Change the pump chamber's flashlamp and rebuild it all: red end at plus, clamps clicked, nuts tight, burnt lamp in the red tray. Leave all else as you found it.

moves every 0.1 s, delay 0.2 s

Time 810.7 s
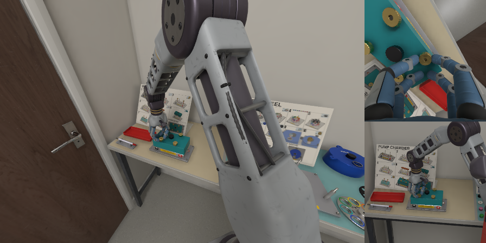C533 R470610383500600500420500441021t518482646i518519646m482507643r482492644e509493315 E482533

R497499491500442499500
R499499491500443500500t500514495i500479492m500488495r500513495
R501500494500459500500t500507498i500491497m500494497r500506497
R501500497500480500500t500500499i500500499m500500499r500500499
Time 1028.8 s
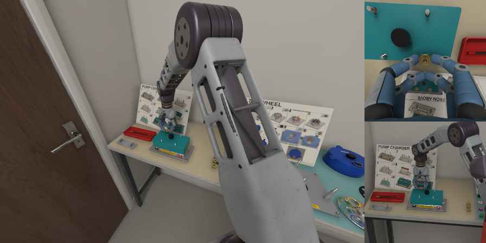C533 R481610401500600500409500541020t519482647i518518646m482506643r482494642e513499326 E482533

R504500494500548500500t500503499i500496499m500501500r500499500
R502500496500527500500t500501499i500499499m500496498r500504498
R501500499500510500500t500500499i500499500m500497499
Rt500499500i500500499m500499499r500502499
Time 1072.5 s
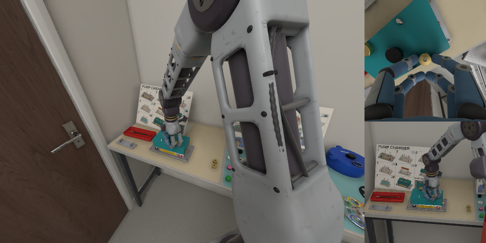C533 R488610369500600500560500420024t518480647i518520646m482508642r482492643e519484305 E482533

R503500497500476499500t500498500i500502500m500511503r500489503
R506500496500454499500t500501501m500508503r500492503
R508500496500443500500i500499500m500505502r500495502
R508500497500441500500t500501500m500503501
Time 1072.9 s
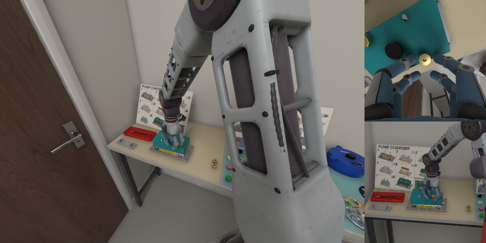C533 R489610368500600500578500437032t518476646i518524646m482519645r482481645e519483305 E482533

R508500499500441500500
R509500501500441500500r500499500
R509500503500442500500
R507500505500442499500
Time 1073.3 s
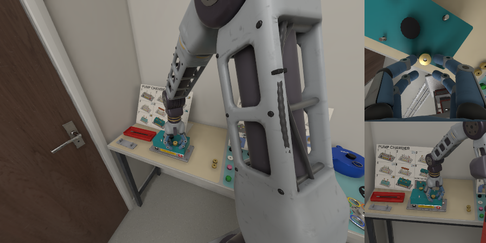C533 R493610367500600500598500520030t518477646i518523646m482522646r482478647e521483304 E482533

R506500507500441499500
R505500507500441500500t500501500i500499500m500499500r500502500
R503500508500441500500t500504500i500496500m500496500r500505500
R501500509500441500500
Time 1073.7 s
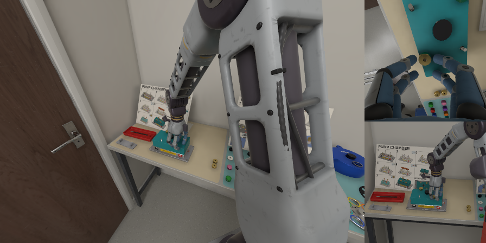C533 R496610369500600500557500582030t518477646i518523646m482522646r482477647e522483305 E482533

R499500509500441500500t500504500i500496500m500496500r500505500
R498500508500446500500t500504500i500496500m500496500
R498500505500467499500t500506498i500492497m500492497r500508497
R499500501500493500500t500511495i500482493m500484493r500516493
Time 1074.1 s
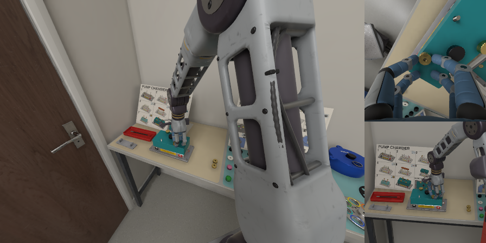C533 R496610373500600500463500593023t518481647i518520647m482518646r482483647e522484307 E482533

R501500496500523500500t500516493i500476489m500479490r500521490
R502500493500546500500m500485493
R501500491500556500500t500517493i500475489m500488495r500512494
R500499491500558500500i500476490r500512495
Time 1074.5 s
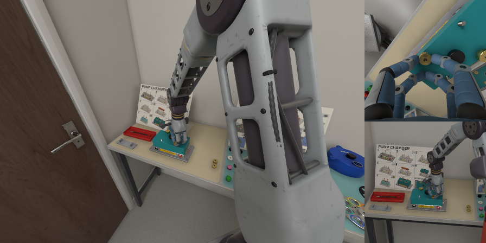C533 R496610373500600500468500595019t518483646i518518646m482506641r482495642e522484308 E482533

R498499492500558500500
R496500492500558500500
R494500493501558501500
R493500495501558501500t500516494i500477491m500489495r500511495
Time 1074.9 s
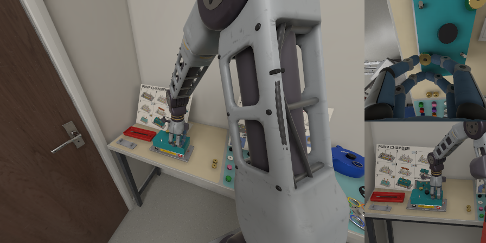C533 R496610369500600500551500586019t518483646i518518646m482506642r482495642e522483305 E482533

R492499497500558500500
R492499498499557500500t500515494i500479491m500491495r500510495
R492500500500558500500t501514495i500480492m500492497r500508496
R492500502500558500500t501512495i500482493m500494497r500506497
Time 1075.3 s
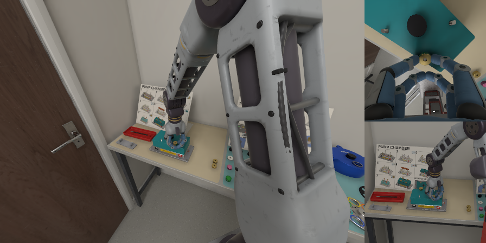C533 R493610367500600500599500516019t518483646i518518646m482506642r482495643e521483304 E482533

R492500504500558500500t501511496i500484494m500496498r500504498
R493500505500554500500t500508497i500489496m500497499r500503499
R496500504500536500500t500503499i500496499m500499500r500501500
R499500502501516500500t499500500i500499500m500499500r500501500
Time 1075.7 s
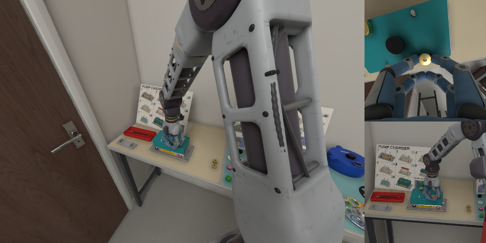C533 R489610368500600500577500436020t519482646i518518646m482506643r482494643e519483305 E482533

Rt500499500i500501500m500500499r500500499
Rm500501500r500499500
Rt500499500
Rt500497500i500502500m500503500r500497500
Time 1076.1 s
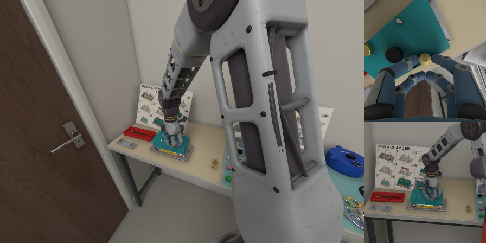C533 R488610369500600500560500420024t518480647i518520647m482508643r482493643e519484305 E482533

Rt500495499i500505499m500509501r500491501
R501500498500489500500t500496500i500505500m500511503r500488503
R504500496499466500500t500499500i500502500m500511503r500489503
R507500495499449500500r500492502
R508500497500443500500i500499500m500504501
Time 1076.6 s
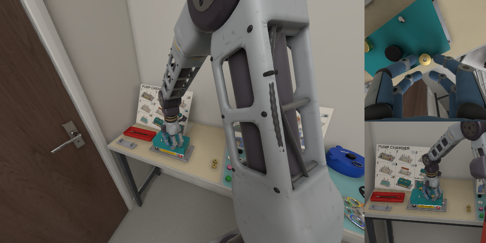C533 R489610368500600500570500429032t518476646i518524646m482517645r482484645e519484305 E482533

R508500498500442500500
R509500500500442500500m500502500
R509500502500441500500t500503500i500498500m500498500r500503500
R508500504500441500500t500505500i500496500m500496500r500504500
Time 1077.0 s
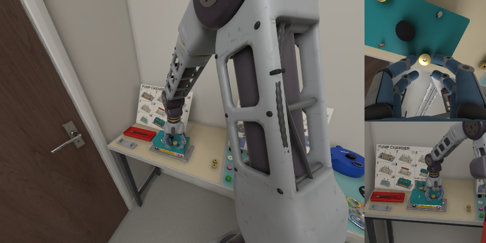C533 R492611367500600500600500506031t518477647i518523646m482522646r482478646e521483304 E482533

R506500505500442500500t500505500i500496500r500504500
R505500506500442500500t500505500i500496500m500496500r500504500
R504500506500453500500t501500500i500496500m500497500
R502500503500477500500t500505498i500492498m500493498r500507498
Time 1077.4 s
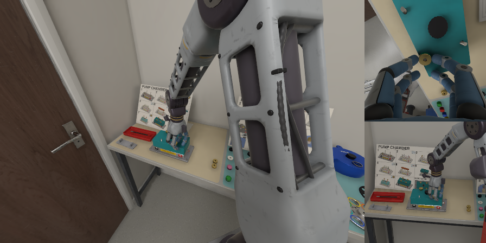C533 R495610368500600500560500580024t518481647i518520646m482519646r482482646e522483305 E482533

R500500499500505500500t500512495i500484494m500485494r500515494
R497500495500533500500t500518492i500476489m500479490r500521490
R495500494500551500500
R494499494500557500500t500518493i500476489m500488494r500512494
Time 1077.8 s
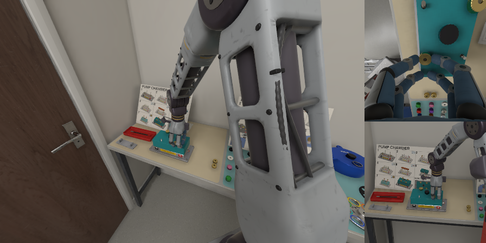C533 R496611369500600500544500590020t518482646i518518646m482508643r482493643e522483305 E482533

R493499496500557500500m500488495
R492499497500557500500
R492499499500557500500t500517493i500477490m500489495r500511495
R492500501500557500500t500515494i500479491m500491496r500509496
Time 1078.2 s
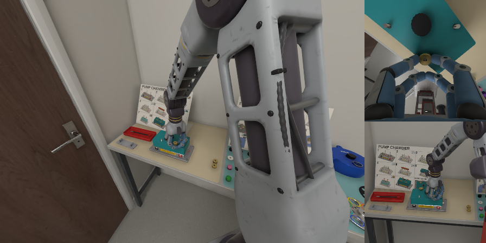C533 R494611367500600500593500538019t518483646i518518646m482506642r482495642e521483304 E482533

R492500502500557500500t500514495i500481493m500493497r500507497
R493499504500557500500t501513495i500483494m500495498r500506498
R495500504500548500500t501507498i500490497m500497499r500503499
R497500503500527500500t500501500i500499500m500499500r500501500
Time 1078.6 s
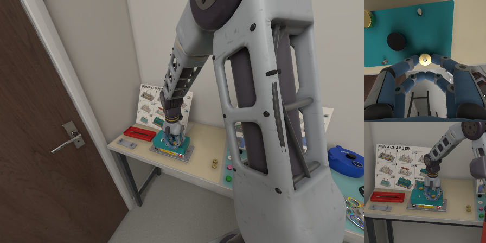C533 R489611367500600500584500446020t517482647i518518646m482506642r482494642e520483305 E482533

R499500500500510500500t500500499i500501500m500500499r500500499
Rt500500499m500500499r500500499
R500500500500501500500t500500499i500501499m500501499r500499499
Rt500500499m500501500r500499500
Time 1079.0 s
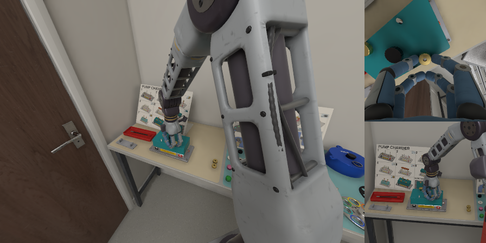C533 R488610368500600500560500420023t518481647i518519647m482507643r482493643e519484305 E482533

Rt500496500i500504500m500504501r500496501
Rt500498500i500501500m500507502r500493502
R501494500t500496500i500504500m500510502r500490502
R501483500500499500500t501498500m500511502r500489502
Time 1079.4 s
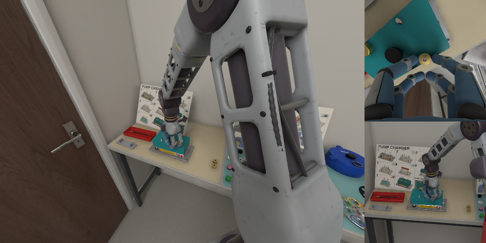C533 R488610368500600500560500420027t518478646i518521646m482509643r482490643e519484305 E482533

R503480500500494500500m500509502r500491502
R508485499500485500500i500500501m500506502r500494502
R514492499500474500500m500504501
R520496498500463500500m500502501r500498501
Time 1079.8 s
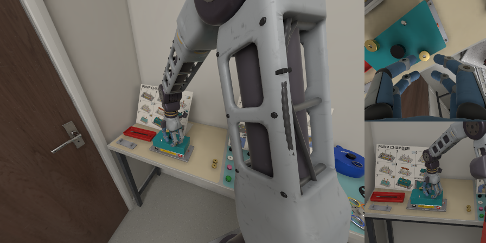C533 R489604368500600500565500424033t518476646i518524646m482521645r482479645e521482302 E482533

R525499498500455500500
R528500497500449499500
R529500497500446499500
R530500497500446500500
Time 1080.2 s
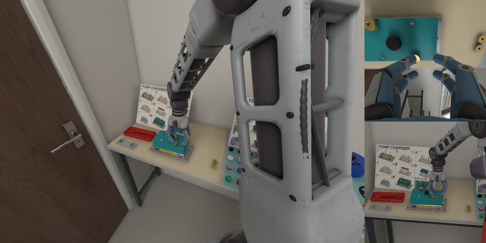C533 R497603368500600500593500463032t519476646i518524647m482524647r482477647e525480300 E482533

R530501498500445500500
R529500498500445500500
R529500497500445499500
R530500497500445499500
